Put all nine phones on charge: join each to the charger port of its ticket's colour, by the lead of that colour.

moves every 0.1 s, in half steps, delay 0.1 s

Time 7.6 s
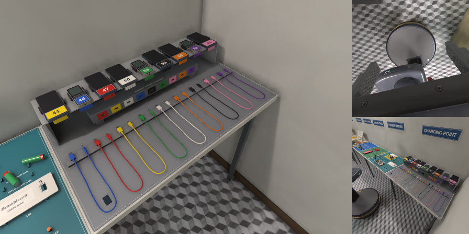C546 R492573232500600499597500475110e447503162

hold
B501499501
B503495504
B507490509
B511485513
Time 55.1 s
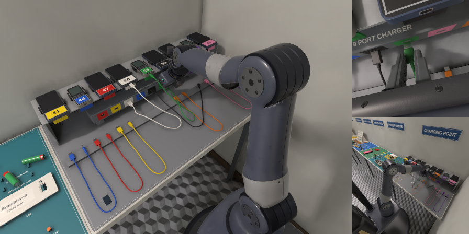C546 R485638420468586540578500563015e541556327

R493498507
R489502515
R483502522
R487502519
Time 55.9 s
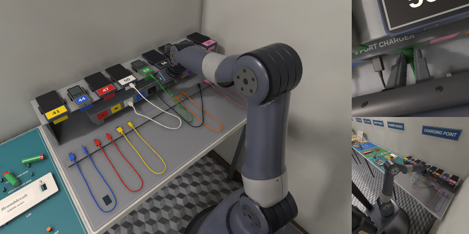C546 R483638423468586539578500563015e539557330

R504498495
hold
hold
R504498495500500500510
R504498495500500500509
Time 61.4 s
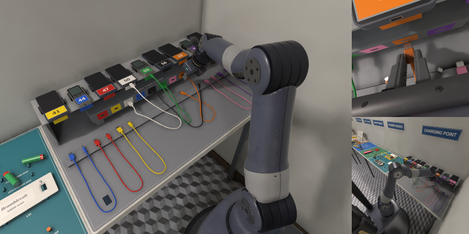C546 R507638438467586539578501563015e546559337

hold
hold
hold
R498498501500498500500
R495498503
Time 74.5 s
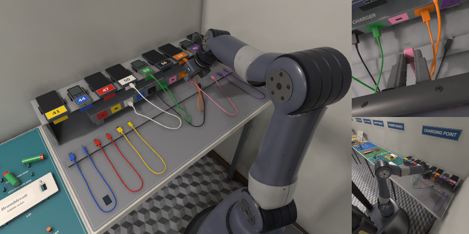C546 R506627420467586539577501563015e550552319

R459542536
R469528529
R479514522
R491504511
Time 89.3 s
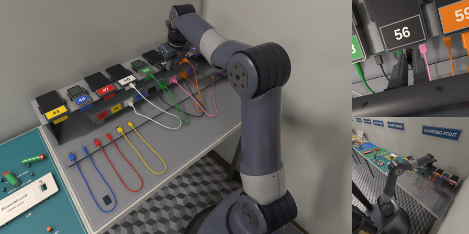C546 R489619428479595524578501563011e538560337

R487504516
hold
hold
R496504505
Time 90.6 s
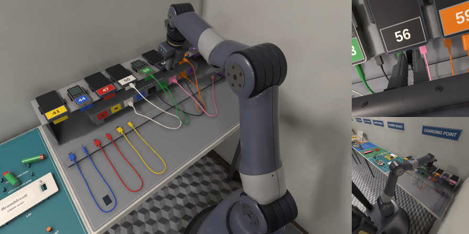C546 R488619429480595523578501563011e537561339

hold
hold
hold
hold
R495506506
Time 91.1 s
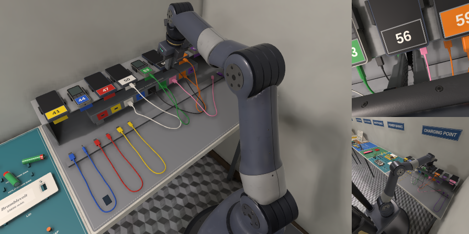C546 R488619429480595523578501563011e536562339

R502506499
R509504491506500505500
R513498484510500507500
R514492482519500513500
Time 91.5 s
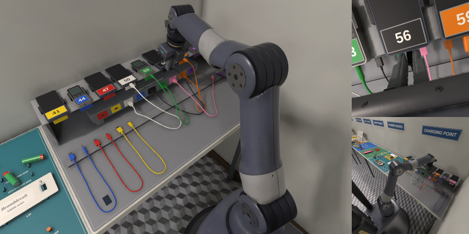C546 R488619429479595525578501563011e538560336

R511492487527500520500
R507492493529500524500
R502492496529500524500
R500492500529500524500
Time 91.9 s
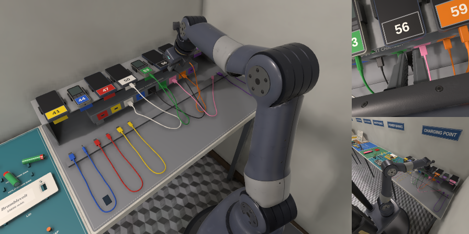C546 R490618426466584542578500563011e545554324

R498494501528500522500
R501496502518500514500
hold
hold
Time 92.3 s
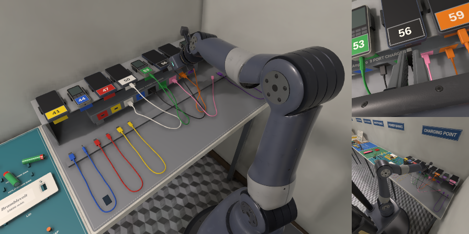C546 R490617426454569556578501563011e548552317

hold
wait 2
R497502500
hold
R500500500
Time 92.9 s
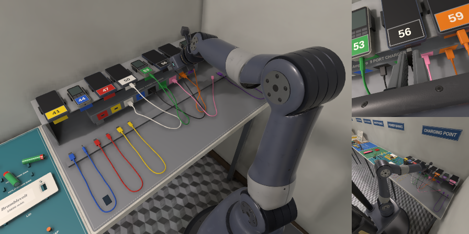C546 R490617426454569556578501563011e548552318

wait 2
R500500503
R497500507
R496500508
R495500506
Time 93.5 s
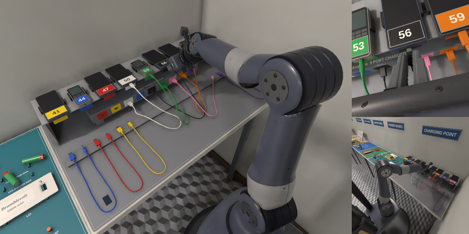C546 R490617427454569556578501563011e548552318

R494500509
R491502511
R491502511
hold
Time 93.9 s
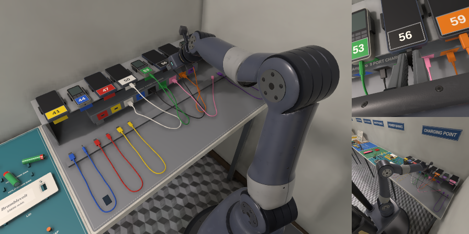C546 R489617428454570555578501563011e547553320

hold
R489502515
R485504520
R485504520
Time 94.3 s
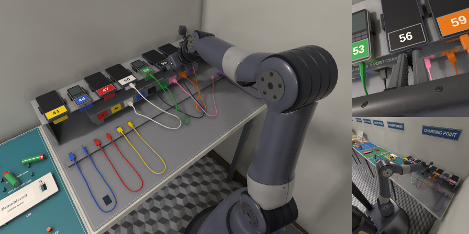C546 R488617428454570555578501563011e547553320

hold
hold
R497500507
R503498498
R505498497
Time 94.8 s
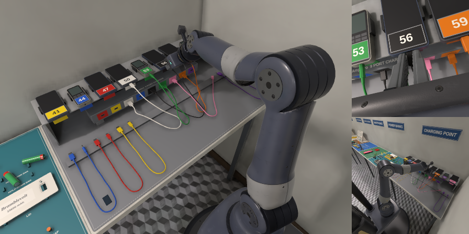C546 R488618428454570555578501563011e547553321

R505498497
hold
hold
R505498497500500500513
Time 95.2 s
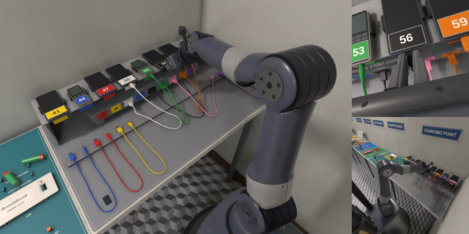C546 R488618428454569556578501563011e547553320

hold
hold
hold
R505492497
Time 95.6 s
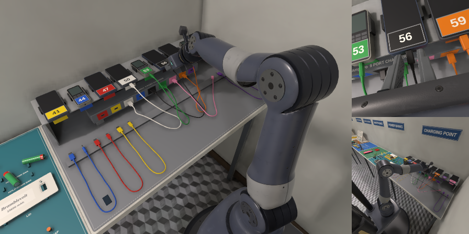C546 R489617428454569556578501563024e547553320

R514478492
R533476494
R553488499499500498500
R575504508495500496500
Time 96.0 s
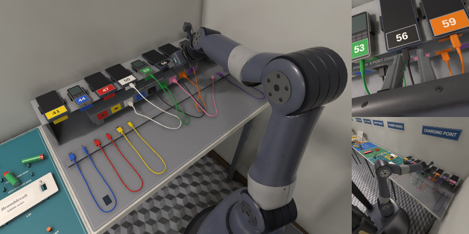C546 R494614427454569556578501563024e549552317

R589514518493500493500
R599522526493500493500
R597526530493500493500
R593532535490500493500
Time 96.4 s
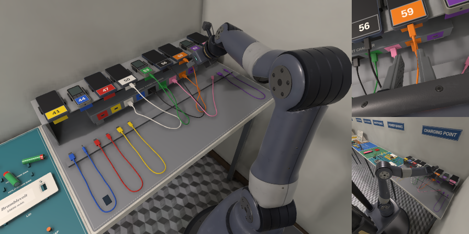C546 R513618432457574552577501563024e552552319

R589538543490500493500
R583542549493502493500
R583546552493502493500
R579546549491500491500
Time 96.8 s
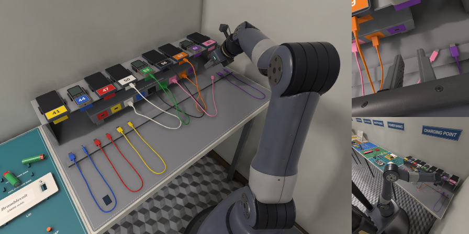C546 R533626442461579547578501563024e555555330

R568540545491500491500
R559534539493500493500
R545526529493500493500
R527514518494502495500
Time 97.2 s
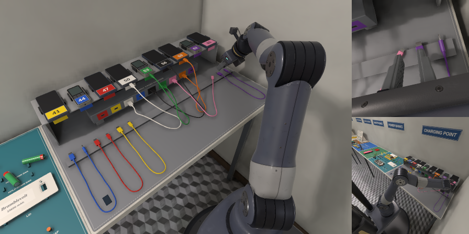C546 R547635451465584541577501564024e560562344

R512506506
hold
hold
hold
hold
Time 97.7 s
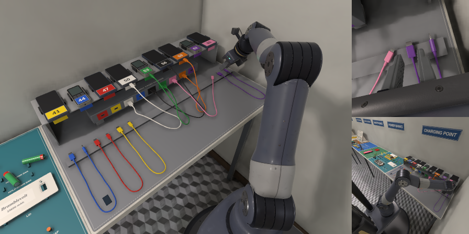C546 R550636453467586540578501563024e561564347

R499498498
R497498500
hold
R499498498
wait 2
R497520502
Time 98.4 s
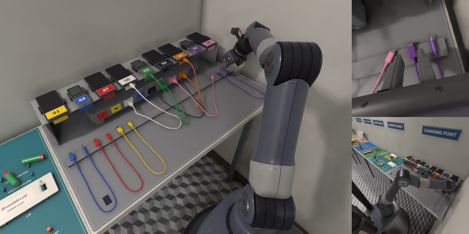C546 R549636453467586540578501563024e561564347

R493542507
R491544509
R495532506
R498522501
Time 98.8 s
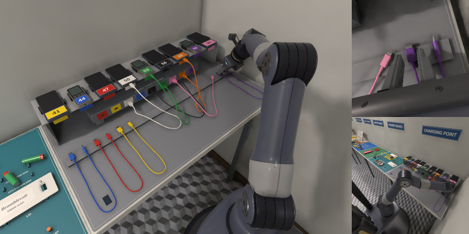C546 R548644454467586540578501563024e560566350

R500510500
R500502500
hold
R500500500500500500476
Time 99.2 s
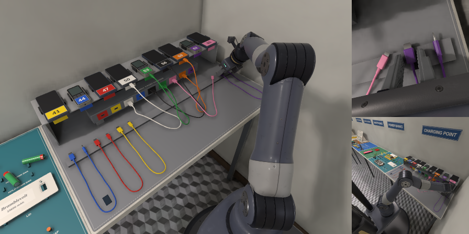C546 R548646455467586540578501563024e560567351

hold
hold
hold
hold
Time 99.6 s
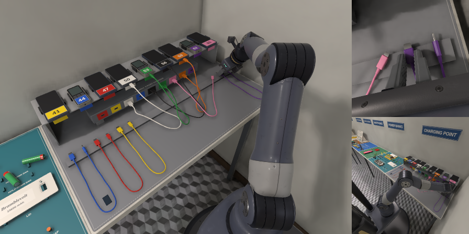C546 R548646455467586540578501563015e560567351

hold
R498484497
R493470493
R478470489
R458478483
R438482478
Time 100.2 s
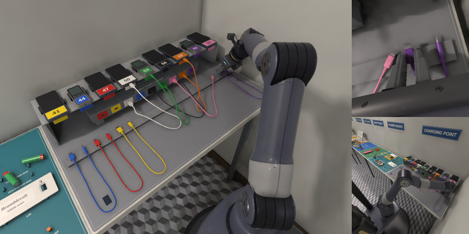C546 R545642453467586540578501563015e559565349

R424484473
R422488472500498500500
R425488474
R437490481
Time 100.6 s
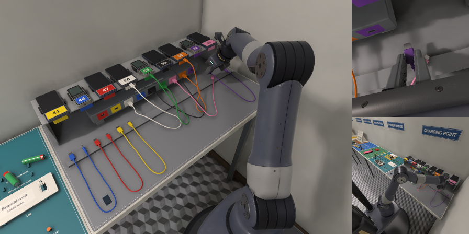C546 R532639449467586540578501563015e554562344

R449494487
R466498500
R477500509
R489502508
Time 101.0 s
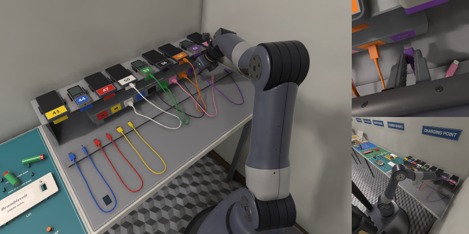C546 R519637446467586540577501563015e550561342

hold
hold
hold
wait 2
R502498499
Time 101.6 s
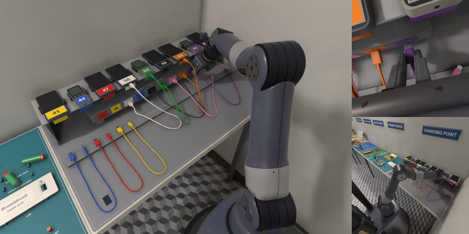C546 R517638447467586539577501563015e549562343

hold
hold
hold
R500500500
R497500502
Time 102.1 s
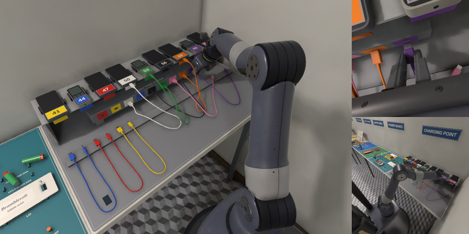C546 R517638447467586539577501563015e549562343

R495500506
R495498506
R493498507
R491500511
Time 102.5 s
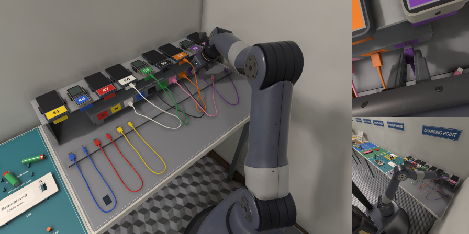C546 R516638448467586539577501563015e549562344

R493500510
hold
hold
R489502515
R485504520
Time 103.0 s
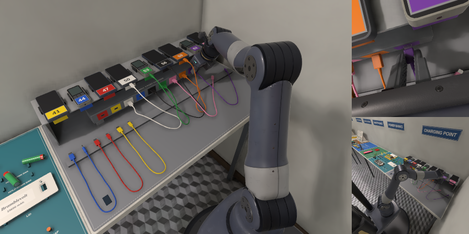C546 R516638448467586538577501564015e548563345

R484504519
R489502513
R496502505
R502500499
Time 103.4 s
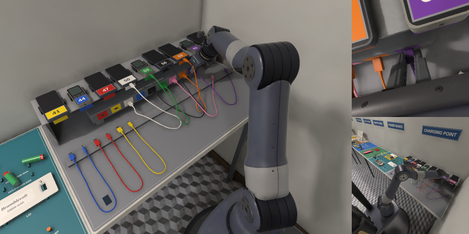C546 R515638449468587538577501563015e548564347

R503498498
R502498496
hold
hold
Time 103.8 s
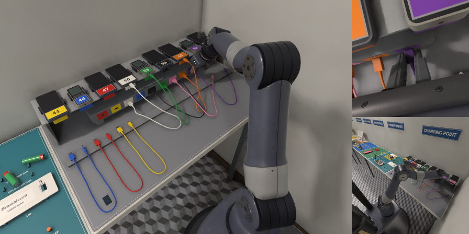C546 R515638449467586540577501563015e548563345

R500498497500500500510
R500498497500500500508
hold
hold
R503494498
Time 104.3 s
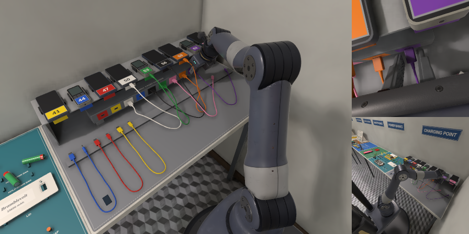C546 R515638449467586540577501563023e548563345

R507486495
R511480492500506500497
R516482491500514500500
R523488491500522500500
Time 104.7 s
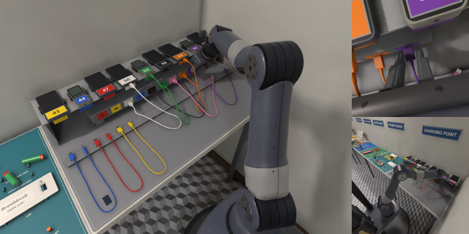C546 R516636448468586540579501562020e549562344

R530492491500528500500
R537498491500532500500
R545500490502534499500
R546504492500534500500
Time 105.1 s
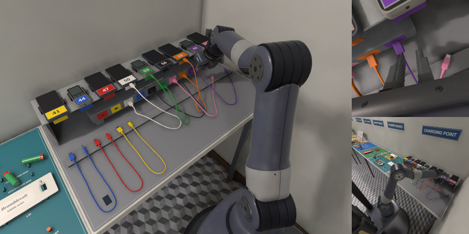C546 R523634447477586546590501544020e550559339

R546506492500534500500
R543506494499534498500
R537504493499534498500
R531504495500534500500
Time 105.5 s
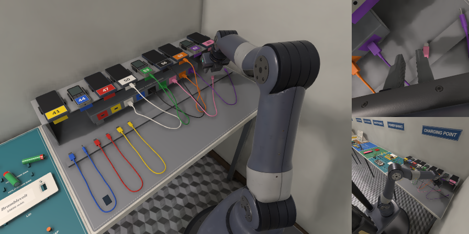C546 R532635445488586550597500523020e550558336

R525504497502534499500
R518502497502526499500
hold
hold
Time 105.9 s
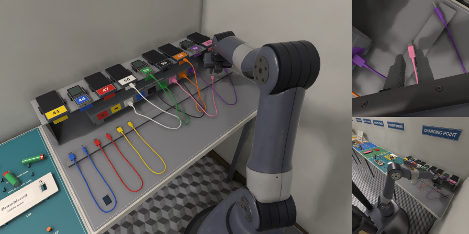C546 R538636445502586552600499496020e550557335

hold
hold
R500500500
R500502500
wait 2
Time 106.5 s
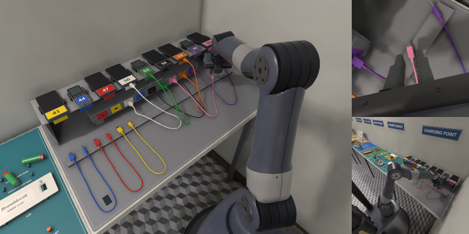C546 R538636445503585552600499496020e550558335

hold
R498518504498504501500
R495538511498506501500
R496542512498506501500
R501532509
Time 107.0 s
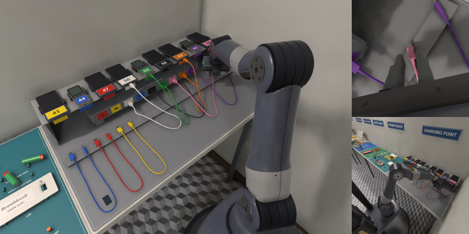C546 R537642446504586551600500493020e549559338

R502520506
R501512502
hold
hold
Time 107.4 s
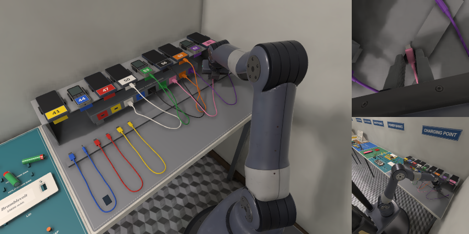C546 R538646447504586551600500492020e549560341

R502500499500500500480
hold
hold
hold
hold
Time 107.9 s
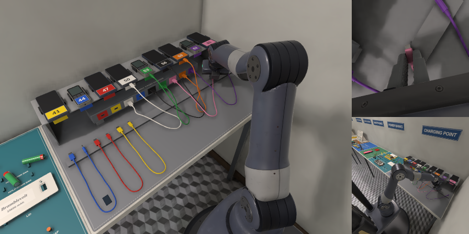C546 R538646447504586551600500492011e549560341

hold
R502488499
R502474499500498500500
R503462505500490500500
R506458515500478500500
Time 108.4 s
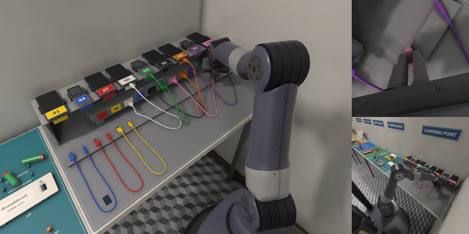C546 R538643447503586551600500493011e549560340

R508456526500472500500
R510454532500468500500
R513450535501466502500
R514448537501466502500
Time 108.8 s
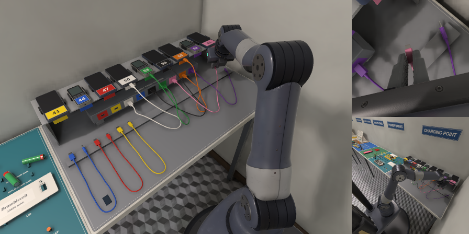C546 R540633454492586550599500516011e552561341

R513452535500468500500
R509454533500468500500
R508462529501466502500
R506468525501466502500
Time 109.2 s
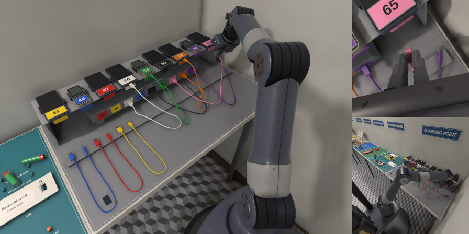C546 R542623461479586546592501539011e555564348

R502476520501468502500
R497484520502470499500
R494492516502478499500
R491498511500488500500
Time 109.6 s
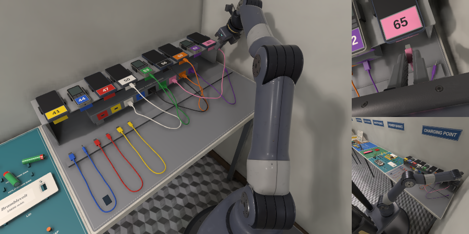C546 R542618466468586540580501560011e558571357

R493500505
hold
hold
hold
hold
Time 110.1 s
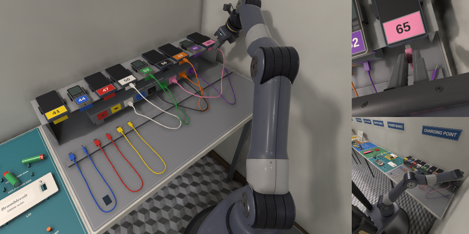C546 R541619468467586539578502562011e558573360

R500496500
R500496503
R497498507
R495498506
R493500507
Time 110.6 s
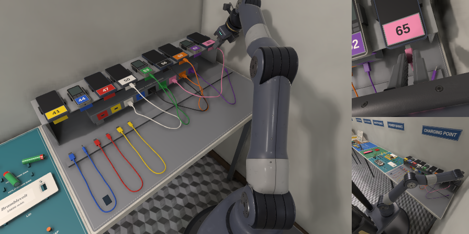C546 R541619468467586539578502562011e558574361

R490500510
R490500510
hold
R491502509504500502500
